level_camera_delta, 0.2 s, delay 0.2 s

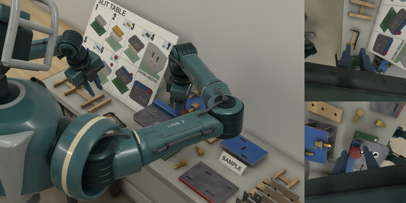R 90 938 1132, 0 100 1, -29 1 -96, 39. L -181 918 1218, 25 94 21, 73 -33 60, 22. Base. Camera 1070, 0 62 78, 100 0 0

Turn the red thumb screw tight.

R500500501499439500500 L500500500 B500500500
